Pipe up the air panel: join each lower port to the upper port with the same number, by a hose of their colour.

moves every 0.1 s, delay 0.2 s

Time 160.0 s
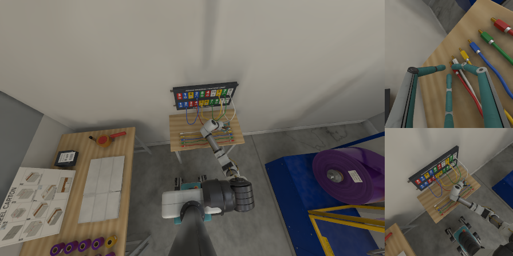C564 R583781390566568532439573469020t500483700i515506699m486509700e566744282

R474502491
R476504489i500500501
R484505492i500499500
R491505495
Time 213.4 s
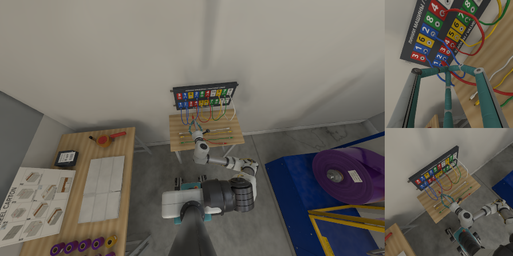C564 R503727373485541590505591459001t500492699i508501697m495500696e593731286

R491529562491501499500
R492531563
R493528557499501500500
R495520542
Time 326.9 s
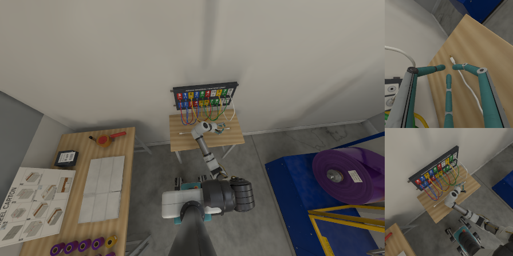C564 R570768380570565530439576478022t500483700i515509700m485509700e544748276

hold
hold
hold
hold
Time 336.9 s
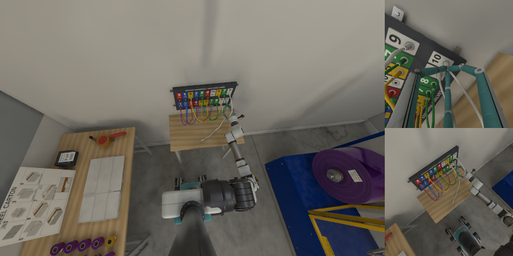C564 R578745423487517598503599483004t500489700i507501695m494501695e593740262

Rt500507498
Rt500509498
Rt500510497
R498498508t500511497
R498498505t500512496
R499498499t500513496
R500498495t500514495
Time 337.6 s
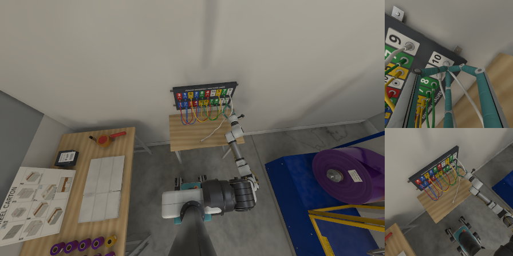C564 R578745423487517598503599484003t500490700i507502695m494502695e593740263

R500498493t500505498
R500499494t500502499
Rt500501500
Rt500502499
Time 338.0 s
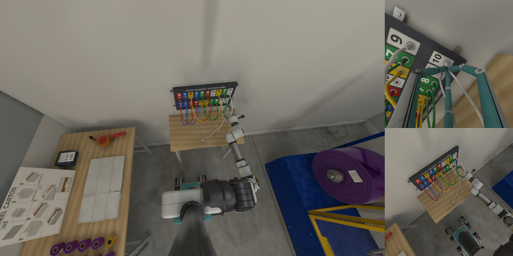C564 R579745421487517598503599484002t500491700i507501695m494501695e594740260

hold
hold
hold
Rt500494499i506508503m493509503
Ri507509504m491510504
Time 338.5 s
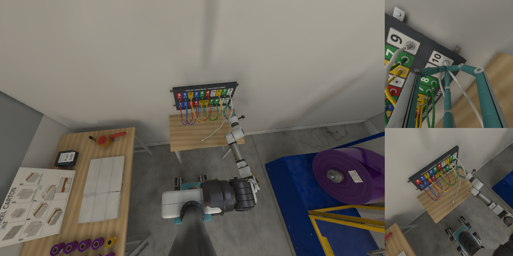C564 R579745420487517598503599483003t500489700i507499696m494499695e594740258

Ri507508503
Rt500498500i504503501
hold
R499498499
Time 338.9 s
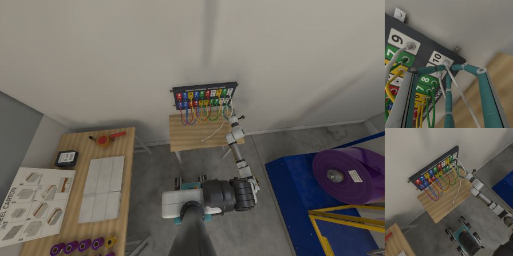C564 R579745420487517598503599484020t500483699i514508699m486508699e594740258

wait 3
R500481493t500503499i497498499m503499499
R500463488t500508498i491495497m509495497
R501441483t500502499i497499499m503498499e530482493
R501432478t500497501i504502502m496502502e535477493
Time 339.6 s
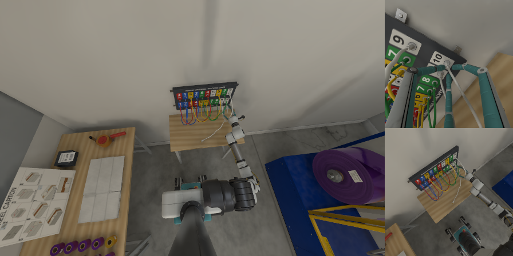C564 R579743419487517598503599484017t500484699i513507698m487508698e594740258

R503439464500499500500t500495502e537476478
R505456447500498500500t500497501e537475458
R508476434499496499500e536472440
R508491430499493498500e536466432
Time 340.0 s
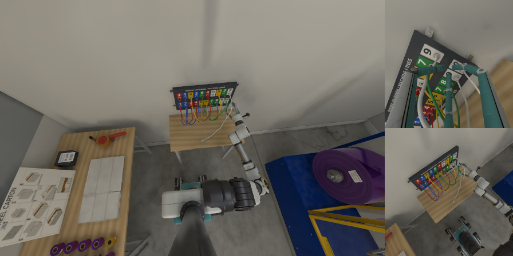C564 R580723410487517598503599483020t500483699i514508700m486508699e605734254

R507500433499490497500e536458432
R506505438498488496500e535450437
R502508445498485495500e539437449
R496512453498482493500e541429464
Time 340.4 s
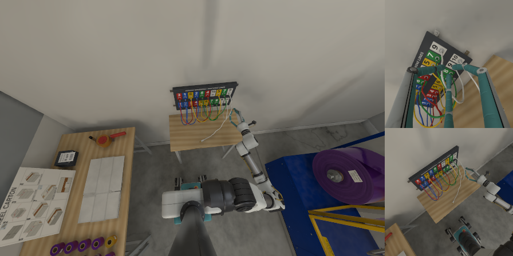C564 R582720389480519596506598482021t500483699i515508700m486508700e616724235

R485520460501478490500e536435480
R476527467506475488500e524455493
R467534475513475487500e506490500
R462535483519475487500e492519508
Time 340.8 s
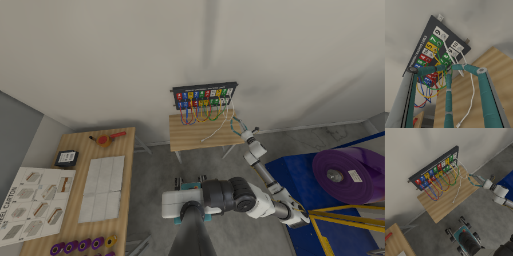C564 R579725373463522590519597484021t500483699i515508700m486508700e628703221

R461535491518473488500e495521525
R462532497513469489500e507504545
R468526501506468489500
R476519503500470489500
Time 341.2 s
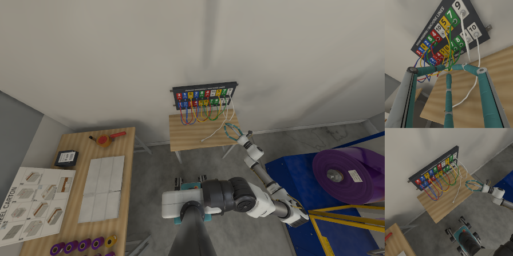C564 R566736368441513579534594510021t500483699i515508700m486508700e628704223

R483513503497475489500
R487509502495479490500
R489507502494482491500
R490505501494484492500
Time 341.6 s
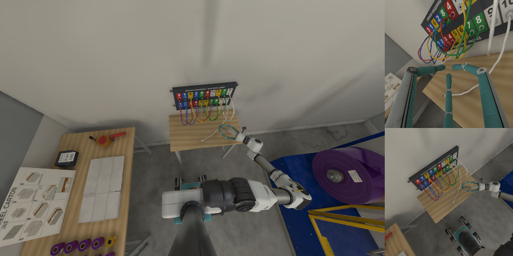C564 R556744367420520557539589523021t500483699i515508700m486508700e634697241

R491505501494485491500
R490505501493485491500
R489505502492484490500
R487507503491483489500
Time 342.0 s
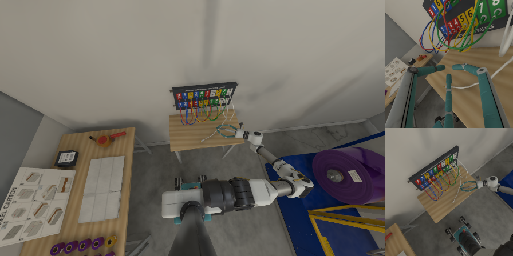C564 R553747366414531539543587525021t500483699i515508700m486508700e636690255

R485509503489481488500
R483511503488480486500
R480513503486478484500
R477518503485476481500
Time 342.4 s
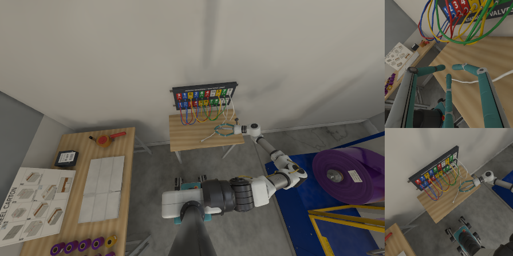C564 R549751366412545518548584524021t500483699i515508700m486508700e634691267

R471527501484476480500
R467537499485476480500
R467544495489481484500
R471544493493486490500
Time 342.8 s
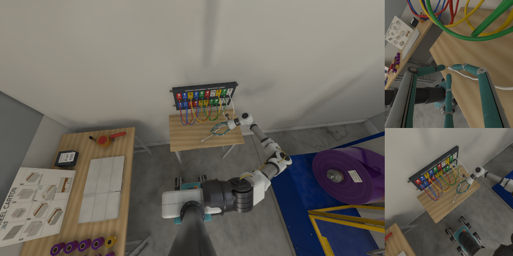C564 R542760364422561487557578524021t500483699i515508700m486508700e624696286

R481533493
R490518495
R496507497501499499500
hold
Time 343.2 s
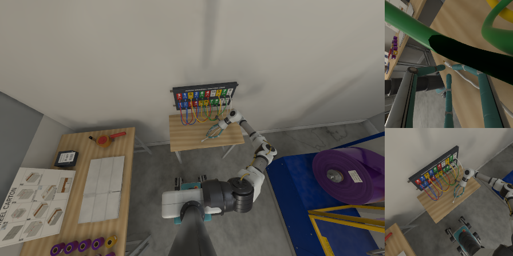C564 R535773361433567470562574527021t500483699i515508700m486508700e612702300

hold
hold
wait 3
R494504495500502500500
R489509492500504500500
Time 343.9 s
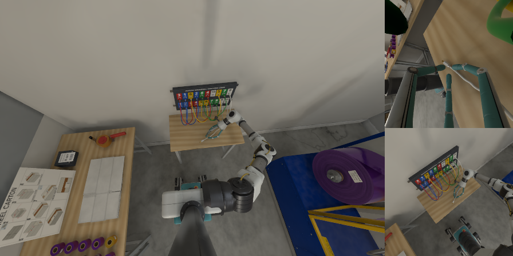C564 R534775361433568470562573528021t500483699i515508700m486508700e611703300

R486515489500506500500
R486517490500506500500
R491519492500505500500
R495517496
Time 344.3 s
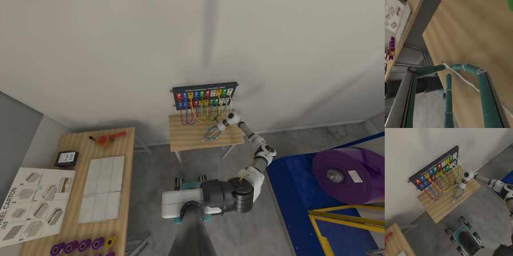C564 R532777359432568472563573526021t500483699i515508700m486508700e611704299

R498512498
R499506499
Ri500501500
hold
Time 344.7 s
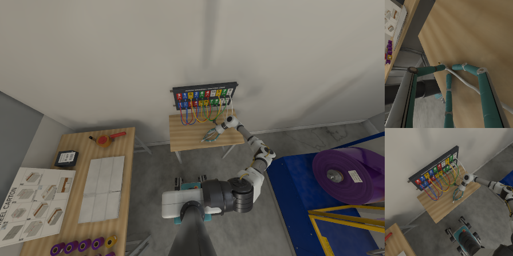C564 R529783358431568475564573523021t500483699i514507699m486507699e611707297

Ri501503500m500503500
Ri501504501m500504501
Rt500509500i474488489m526488489
hold
hold
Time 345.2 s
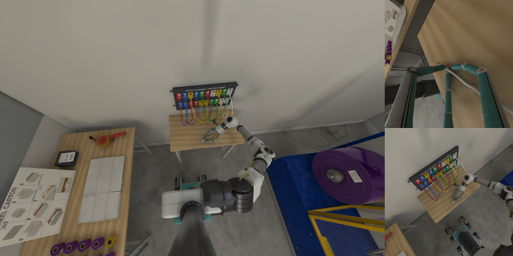C564 R529784358431568475564573523018t500483699i513506699m487506699e611707297

hold
Rt500507499
Rt500510498
Rt500513497
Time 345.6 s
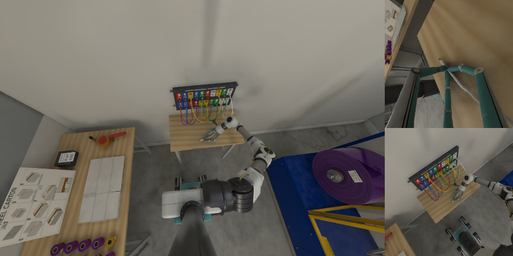C564 R529784358431568475564573523005t500488700i507500696m493500696e611707297

Rt500515495
Rt500516494
Rt500517492
Rt500518491
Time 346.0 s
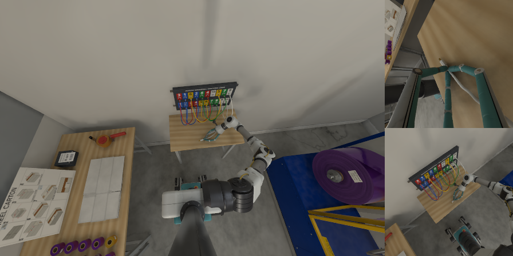C564 R529784358431568475564573523003t500490701i507502696m493501696e611707297

Rt500515492
Rt500504498
Rt500500501
Rt500499501
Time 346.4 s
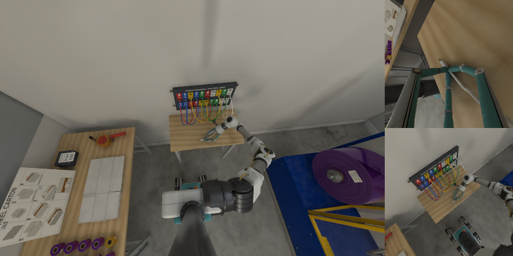C564 R529784358431568475564573523002t500493698i507503696m493502696e611707297

R499498499t500499501
R501490500
R503479501t500500501
R506470503
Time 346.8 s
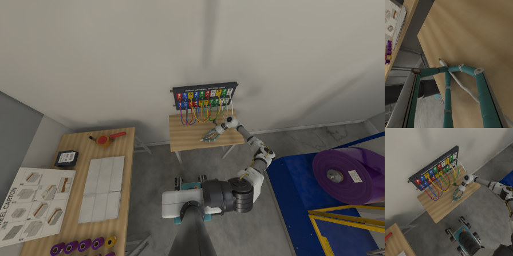C564 R529784358431568475564573523002t500491698i507501697m493500696e611707296

R507467504
R505474503
R503485501
hold
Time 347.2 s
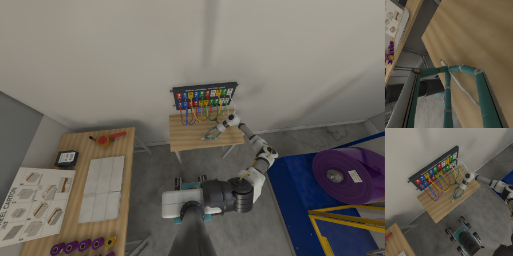C564 R531775359431568475564573523002t500492699i507501697m494500696e613704296

hold
hold
R501496498500507500500
R502492497501515501500
R505488495501524503500e533488463
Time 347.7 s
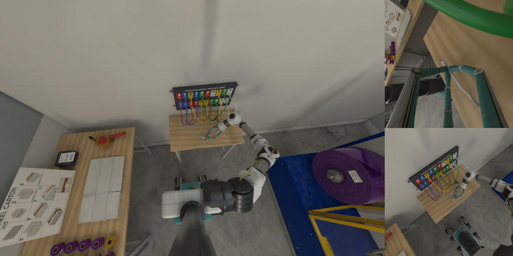C564 R532773360431568475564573523002t500492699i507501697m494500696e614702296

R507483494502529504500
R508476494502531506500
R509466496501531507500
R511452497500530511500
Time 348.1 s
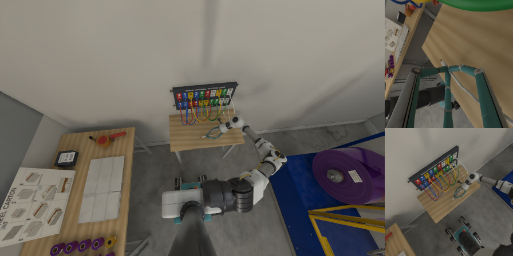C564 R533770360426567491566574510002t500492699i507501697m494500696e623699287

R513439499498528514500
R515430501493524516500
R516425503489521516500
R515423504484520514500
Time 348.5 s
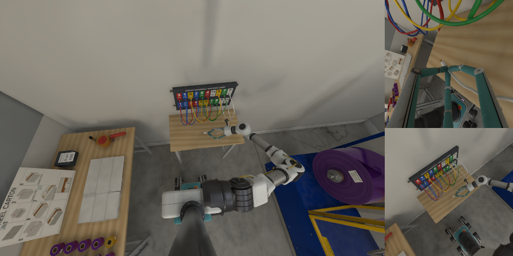C564 R536756361421559518558581488002t500491699i507501697m494500696e634688272

R513424504482520512500
R511428504484523508500
R508435503488526504500
R506446503494527500500
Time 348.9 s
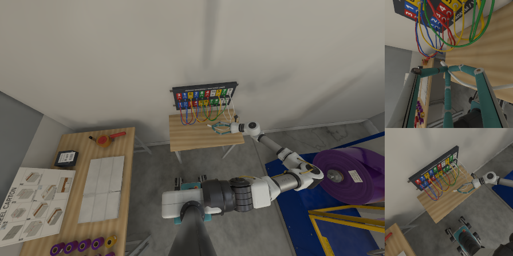C564 R542731363419550530538585463002t500491699i507501697m494500696e640672264

R504456503498526498500
R502465504500524496500
R501471506502522495500
R499474507503520494500
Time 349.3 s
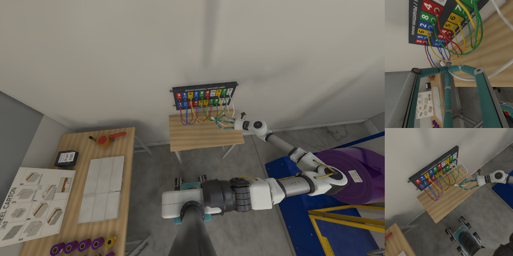C564 R545712366429552548523581446002t500491699i507501697m494500696e642652257

R497477508503519494500
R496481509503518494500e465413525
R495484511504518494500e455415532
R494489514504517494500e446422539
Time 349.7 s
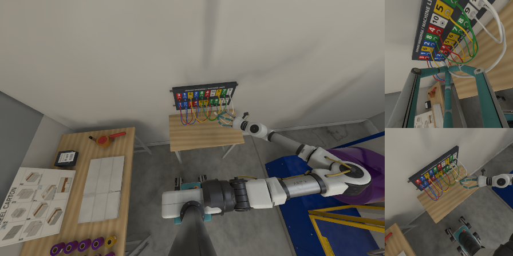C564 R548703370448555566513581443002t500491699i507501697m494500696e634620261

R494494517504517493500e440434545
R493501521504517492500e438450552
R492507526505517491500e441469558
R491515536504516490500e451492563
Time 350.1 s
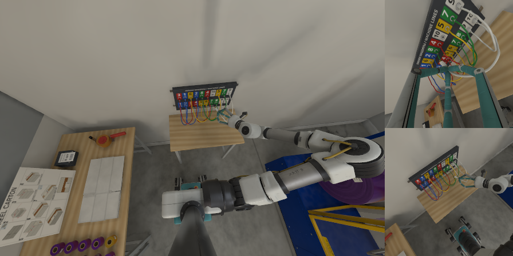C564 R548700374463555575508582444002t500491699i507501697m494500696e620600272

R490521546504515491500e465515565
R490527556503511494500e488539560
R491529562502507497500e507557552
R493526559e518561539
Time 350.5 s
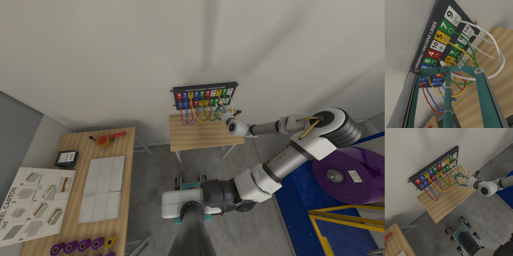C564 R547704386483554582507584446002t500491699i507501697m494500696e602593292

R495521550e519555528
R496512532e515541516
R497505516e514527506
R498500505e512518500
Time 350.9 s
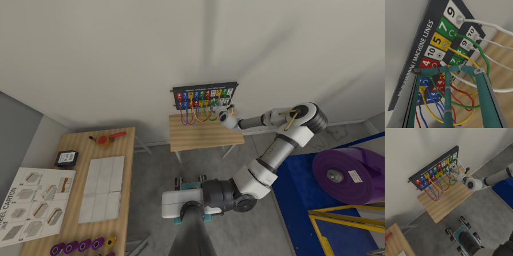C564 R545713405490554584506584446002t500491699i507501697m494500696e604610307

Re511514498
hold
hold
hold
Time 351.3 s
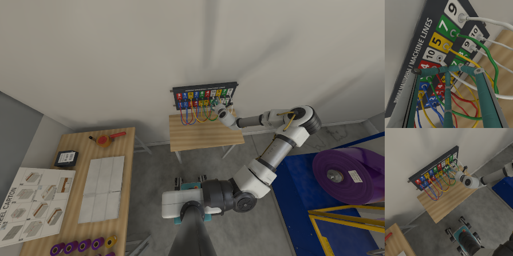C564 R545715410490554584506584447002t500491699i507501697m494500696e607616309

hold
hold
R501498503
R503498506
R503498507
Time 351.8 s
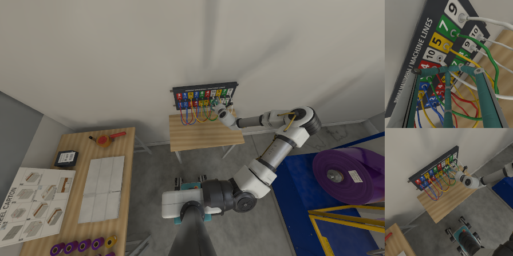C564 R545715410490553584506585447002t500491699i507501697m494500696e608617308

R501500505
R498501504
R497501503
R497500505
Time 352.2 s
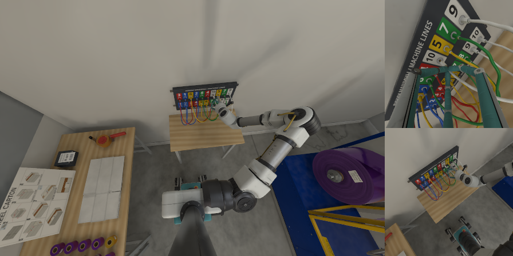C564 R546715412490553584506585447002t500491699i507501697m494500696e608617308

R497500505
R498499504
hold
hold
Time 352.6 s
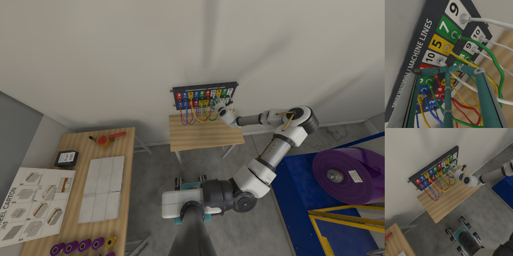C564 R545716414490554584506584447002t500492699i507501697m494500696e607618310

hold
R498499501507500500500
R498501502513500501500
R498503502518501502500
R499503502520501503500
